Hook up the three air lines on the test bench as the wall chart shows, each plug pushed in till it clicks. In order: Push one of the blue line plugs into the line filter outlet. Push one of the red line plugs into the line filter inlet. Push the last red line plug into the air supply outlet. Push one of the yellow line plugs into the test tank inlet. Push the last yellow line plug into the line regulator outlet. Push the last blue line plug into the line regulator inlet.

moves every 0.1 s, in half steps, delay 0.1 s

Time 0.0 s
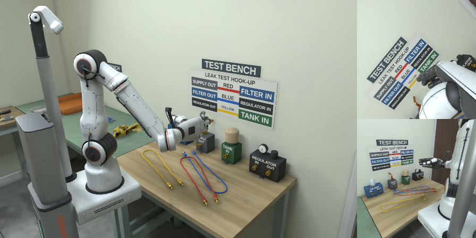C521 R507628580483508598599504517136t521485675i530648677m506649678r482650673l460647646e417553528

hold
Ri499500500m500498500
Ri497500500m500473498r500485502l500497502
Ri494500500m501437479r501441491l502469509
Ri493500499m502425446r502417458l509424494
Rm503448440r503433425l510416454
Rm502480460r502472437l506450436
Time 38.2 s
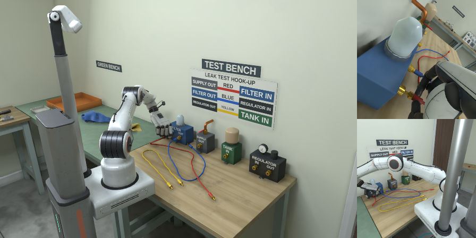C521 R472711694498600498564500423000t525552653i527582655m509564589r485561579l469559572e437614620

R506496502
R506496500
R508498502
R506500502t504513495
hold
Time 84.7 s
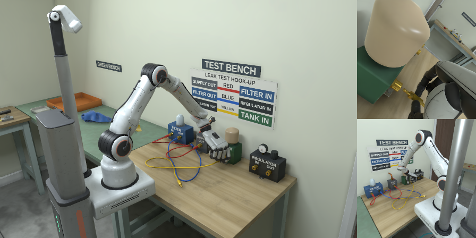C521 R552711610495600495570500429000t525552654i527582655m509564589r486561579l469560572e473578580

R506498506t502513494
R506498504
R506498502
hold
hold
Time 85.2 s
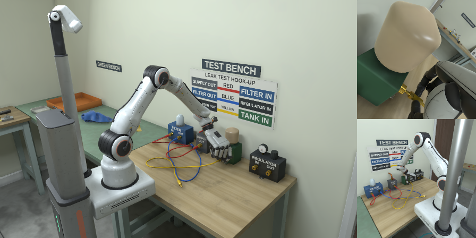C521 R553711612494600494570500429000t525552654i527582655m509564589r486561579l469560572e474580581

hold
R504498504
R510500508
R512498510
R512496510
R508494508
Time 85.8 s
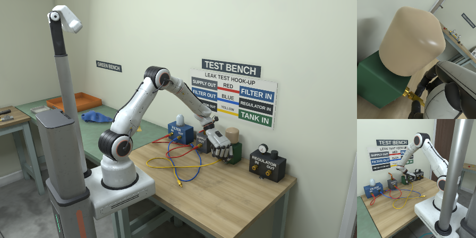C521 R555711613494600494570500428000t524552654i527582655m509564589r486561579l469560572e475581582

R508494508
R510496506
R512500506
R508500510
R506498512
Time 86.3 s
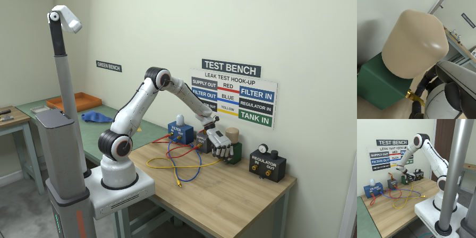C521 R555711614494600494570500428000t522552654i527581655m509564589r486561579l469560572e475582583

R508494510
R512492508t506513495
R514494508
R512498508
R506502506t505515494i502486492
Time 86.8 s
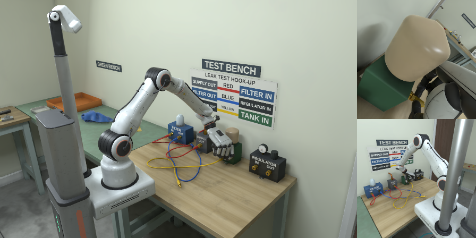C521 R557711615494600494570500428000t523552654i527581655m509564589r486561579l469560572e476583583

R502502506
R500500502
R498500496
R494500494
R494500492
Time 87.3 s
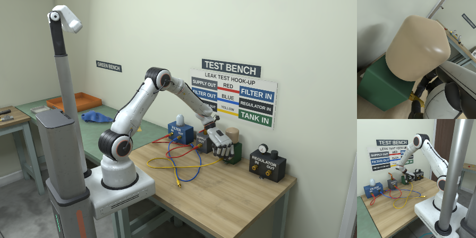C521 R557711615495600494570500429000t525552654i527581655m509564589r486561579l469560572e476582583

R496502494
R500502498500500500500
hold
hold
hold
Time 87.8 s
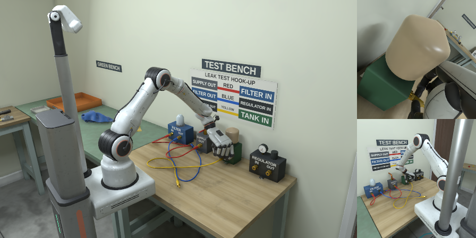C521 R556711615495600494570500429000t525552654i527581655m509564589r486561579l469560572e475582583

Rt502511496i501489495
Rt501504499i500496499
Rt500499500i500501500
hold
Rt500498500i500502500
Rt501498500i500502500
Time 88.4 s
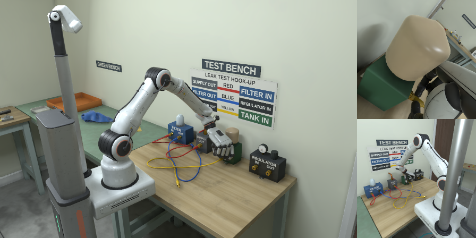C521 R557711615495600494570500429002t525550654i527583655m509564589r486561579l469560572e475582583

Rt501494501i500506500m500499503r500499502l500499502
Rt500491501i499507500m500499508r500496504l500500504
Rt499493500i498506501m500499508r500498508l500499505
Rt499498500m500500509r500499506l501497508
Rm499499508r500500504
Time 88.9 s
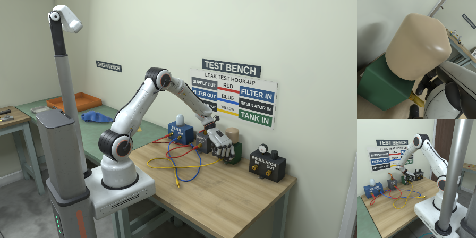C521 R556711615494600494570500429014t524541654i525591656m509563598r486558587l469557579e476582583

Rm499499507r500500503l500499503
Rm500500503r500500503l501500502
Rm500500502r500500503l501500502
Rr500500503
Rr500500503l500499501
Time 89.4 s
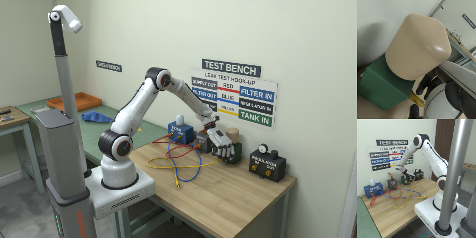C521 R556711615494600494570500429013t524542655i525591656m509562605r486557591l470556584e475582583

hold
hold
hold
hold
hold
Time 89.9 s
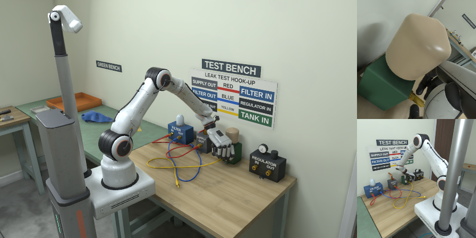C521 R556711615494600494570500429013t524542655i525591656m509562605r486557594l469555584e475582583

hold
hold
hold
hold
hold
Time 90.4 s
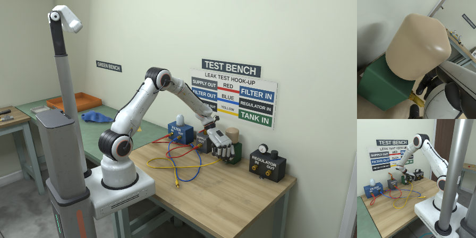C521 R556711615494600494570500429013t524542655i525591656m509562605r486557594l469555584e475582583

hold
hold
hold
hold
hold
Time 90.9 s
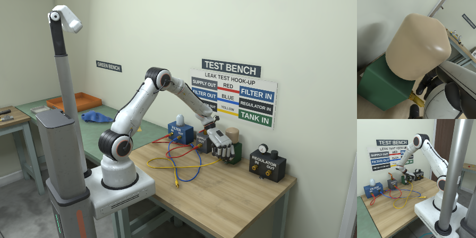C521 R556711615494600494570500429013t524542655i525591656m509562605r486557594l469555584e475582583

hold
hold
hold
hold
hold
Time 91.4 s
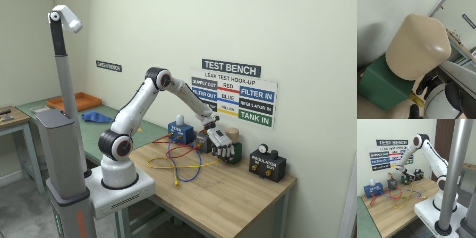C521 R556711615494600494570500429013t524542655i525591656m509562605r486557594l469555584e475582583

hold
hold
hold
hold
hold
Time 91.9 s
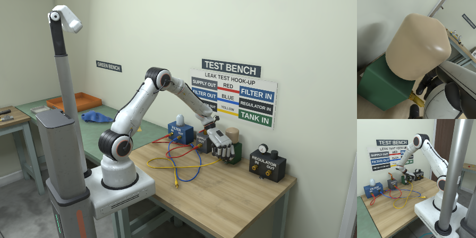C521 R556711615494600494570500429013t524542655i525591656m509562605r486557594l469555584e475582583

hold
hold
hold
hold
hold
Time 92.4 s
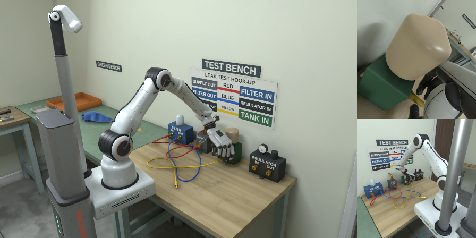C521 R556711615494600494570500429013t524542655i525591656m509562605r486557594l469555584e475582583

hold
hold
hold
hold
hold
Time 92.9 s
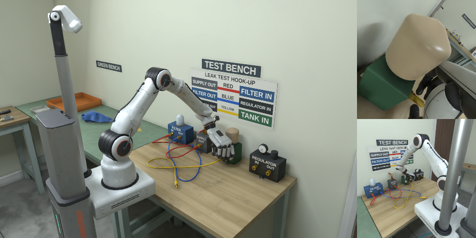C521 R556711615494600494570500429013t524542655i525591656m509562605r486557594l469555584e475582583

hold
hold
hold
hold
hold
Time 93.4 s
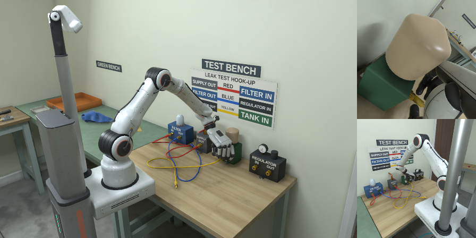C521 R556711615494600494570500429013t524542655i525591656m509562605r486557594l469555584e475582583

hold
hold
hold
hold
hold
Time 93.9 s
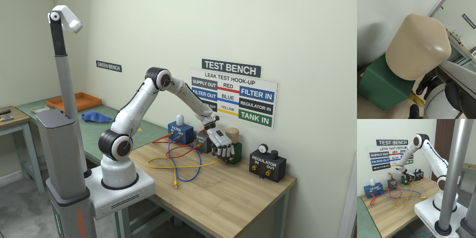C521 R556711615494600494570500429013t524542655i525591656m509562605r486557594l469555584e475582583

hold
hold
hold
hold
hold
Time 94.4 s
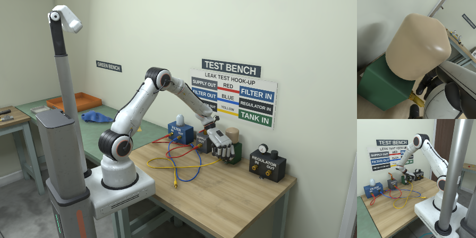C521 R556711615494600494570500429013t524542655i525591656m509562605r486557594l469555584e475582583

hold
hold
hold
hold
hold
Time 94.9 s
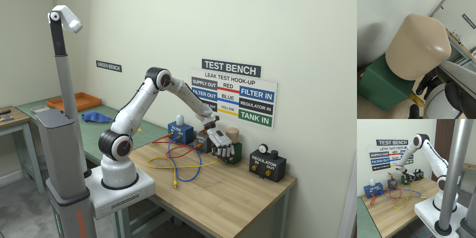C521 R556711615494600494570500429013t524542655i525591656m509562605r486557594l469555584e475582583

hold
hold
hold
hold
hold
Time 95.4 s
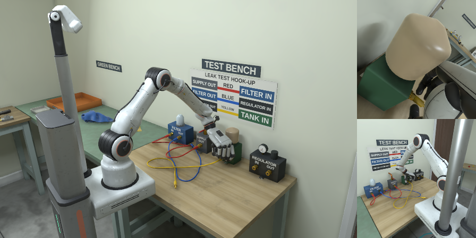C521 R556711615494600494570500429013t524542655i525591656m509562605r486557594l469555584e475582583

hold
hold
hold
hold
hold
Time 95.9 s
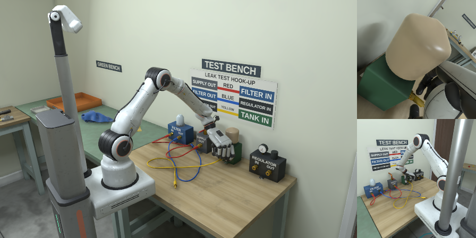C521 R556711615494600494570500429013t524542655i525591656m509562605r486557594l469555584e475582583

hold
hold
hold
hold
hold
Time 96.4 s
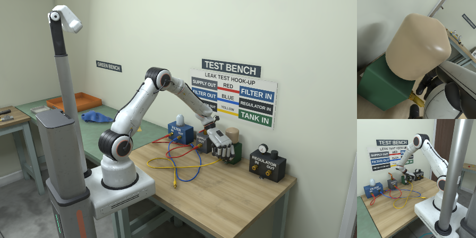C521 R556711615494600494570500429013t524542655i525591656m509562605r486557594l469555584e475582583

hold
hold
hold
hold
hold
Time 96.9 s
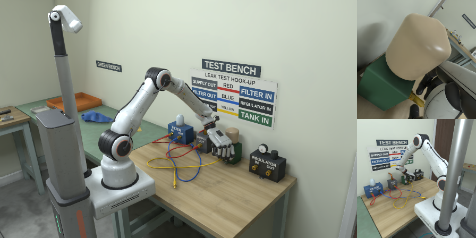C521 R556711615494600494570500429013t524542655i525591656m509562605r486557594l469555584e475582583

hold
hold
hold
hold
hold
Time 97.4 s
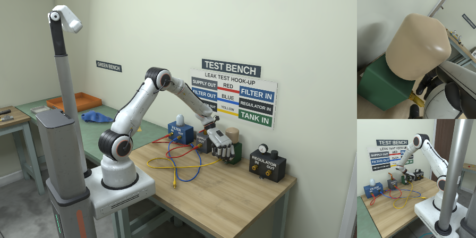C521 R556711615494600494570500429013t524542655i525591656m509562605r486557594l469555584e475582583

hold
hold
hold
hold
hold
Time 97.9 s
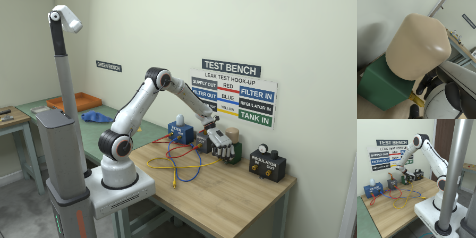C521 R556711615494600494570500429013t524542655i525591656m509562605r486557594l469555584e475582583

hold
hold
hold
hold
hold
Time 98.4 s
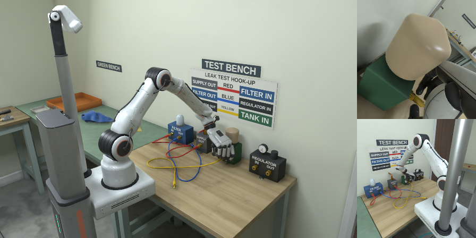C521 R556711615494600494570500429013t524542655i525591656m509562605r486557594l469555584e475582583

hold
hold
hold
hold
hold
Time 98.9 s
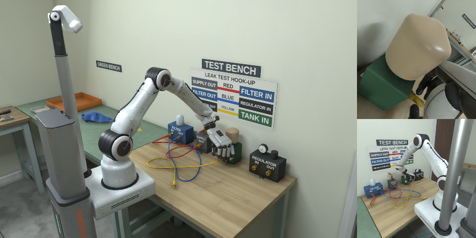C521 R556711615494600494570500429013t524542655i525591656m509562605r486557594l469555584e475582583

hold
hold
hold
hold
hold
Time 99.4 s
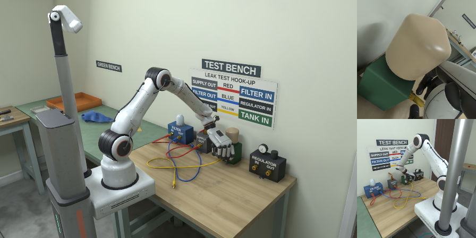C521 R556711615494600494570500429013t524542655i525591656m509562605r486557594l469555584e475582583

hold
hold
hold
hold
hold
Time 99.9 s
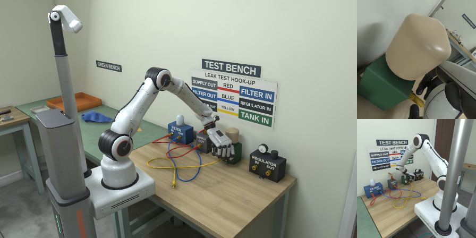C521 R556711615494600494570500429013t524542655i525591656m509562605r486557594l469555584e475582583

hold
hold
hold
hold
hold
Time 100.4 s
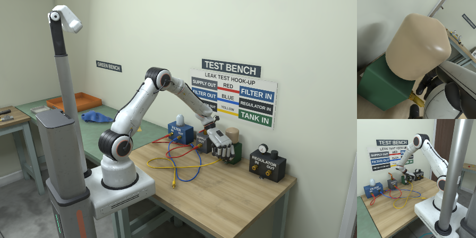C521 R556711615494600494570500429013t524542655i525591656m509562605r486557594l469555584e475582583

hold
hold
hold
hold
hold
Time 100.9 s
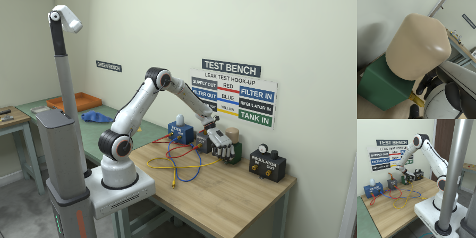C521 R556711615494600494570500429013t524542655i525591656m509562605r486557594l469555584e475582583

hold
hold
hold
hold
hold
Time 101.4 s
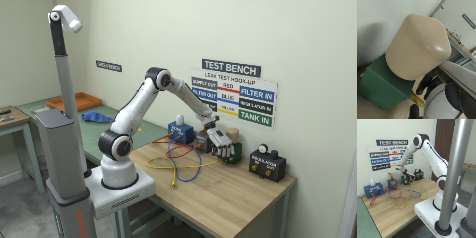C521 R556711615494600494570500429013t524542655i525591656m509562605r486557594l469555584e475582583

hold
hold
hold
hold
hold
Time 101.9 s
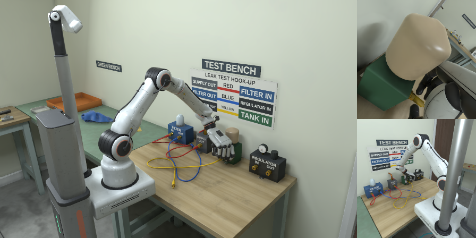C521 R556711615494600494570500429013t524542655i525591656m509562605r486557594l469555584e475582583

hold
hold
hold
hold
hold
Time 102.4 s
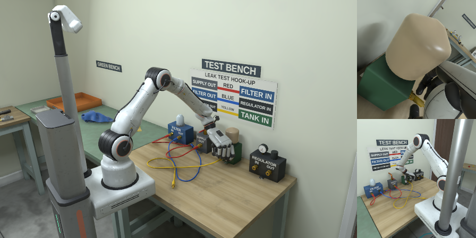C521 R556711615494600494570500429013t524542655i525591656m509562605r486557594l469555584e475582583

hold
hold
hold
hold
hold
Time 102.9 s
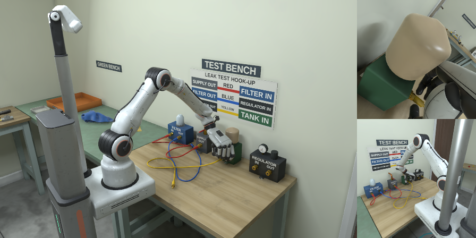C521 R556711615494600494570500429013t524542655i525591656m509562605r486557594l469555584e475582583

hold
hold
hold
hold
hold
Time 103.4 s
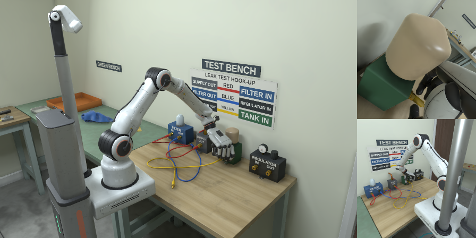C521 R556711615494600494570500429013t524542655i525591656m509562605r486557594l469555584e475582583

hold
hold
hold
hold
hold
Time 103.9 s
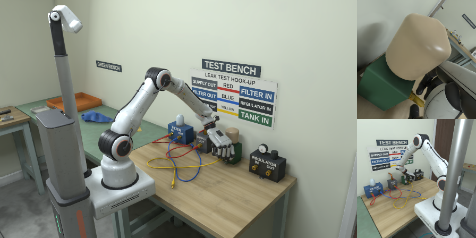C521 R556711615494600494570500429013t524542655i525591656m509562605r486557594l469555584e475582583

hold
hold
hold
hold
hold
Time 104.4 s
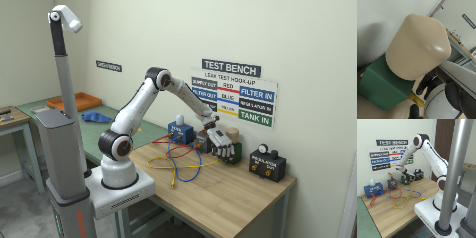C521 R556711615494600494570500429013t524542655i525591656m509562605r486557594l469555584e475582583

hold
hold
hold
hold
hold
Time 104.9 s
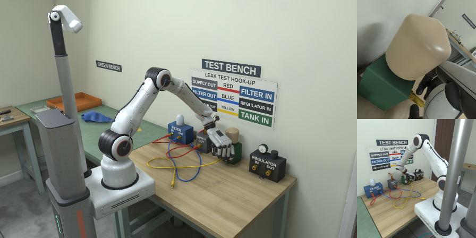C521 R556711615494600494570500429013t524542655i525591656m509562605r486557594l469555584e475582583

hold
hold
hold
hold
hold
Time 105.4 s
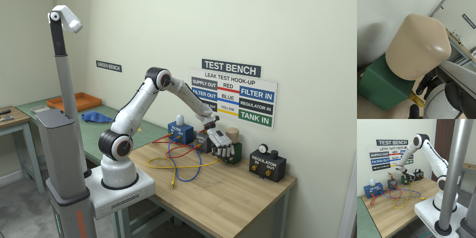C521 R556711615494600494570500429013t524542655i525591656m509562605r486557594l469555584e475582583

hold
hold
hold
hold
hold
